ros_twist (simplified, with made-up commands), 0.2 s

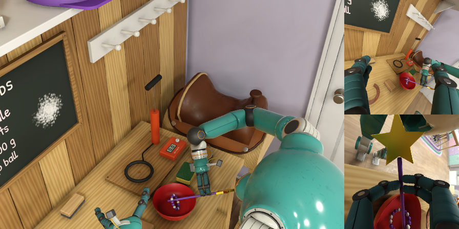R 310 -35 88, -50 50 -71, -16 74 65, 3, tips 0 -11 129, 12 9 130, -12 9 130. L 412 340 387, 62 -75 -21, -66 -65 38, 126, tips 0 75 145, 12 -74 147, -12 -74 147. Camera -69 897 1290, 39 -68 -63, -87 -50 0

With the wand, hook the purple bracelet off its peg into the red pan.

right_twist: {linear: {x: 0.044, y: 0.024, z: 0.024}, angular: {x: -0.20, y: 0.37, z: 0.00}}
right_gripper: {position: 0.000}
right_thumb: {thumb_x: 0.000, thumb_y: 0.000, thumb_z: 0.000}
right_index: {index_x: 0.000, index_y: 0.000, index_z: 0.000}
right_middle: {middle_x: 0.000, middle_y: 0.000, middle_z: 0.000}
left_twist: {linear: {x: 0.000, y: 0.000, z: 0.000}, angular: {x: 0.00, y: 0.00, z: 0.00}}
left_gripper: {position: 0.126}
left_thumb: {thumb_x: 0.000, thumb_y: 0.000, thumb_z: 0.000}
left_index: {index_x: 0.000, index_y: 0.000, index_z: 0.000}
left_middle: {middle_x: 0.000, middle_y: 0.000, middle_z: 0.000}
